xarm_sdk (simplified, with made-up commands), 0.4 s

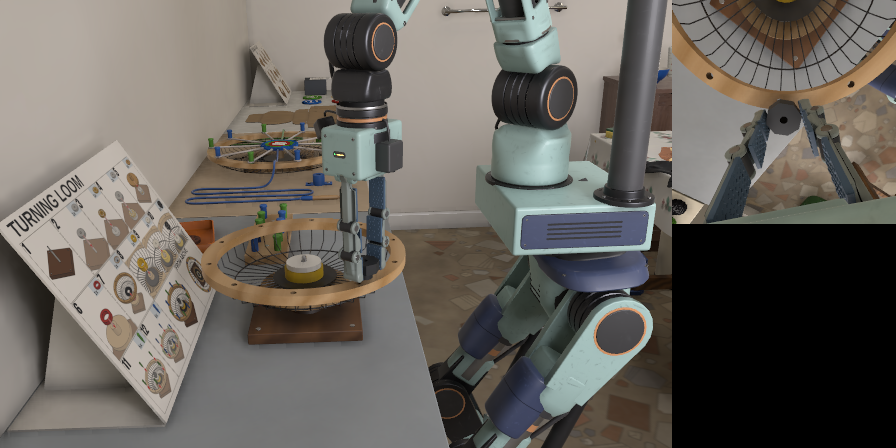R 341 305 150, 0 0 -100, -63 -77 0, 38. Base. Camera 384 1102 487, -1 -94 -34, -100 2 -3
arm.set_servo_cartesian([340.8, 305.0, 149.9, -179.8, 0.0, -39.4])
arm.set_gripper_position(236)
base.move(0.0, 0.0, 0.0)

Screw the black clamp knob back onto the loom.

arm.set_servo_cartesian([396.6, 223.0, 152.3, -180.0, -0.1, 3.3])
arm.set_gripper_position(165)
base.move(-0.1, 0.0, 0.0)
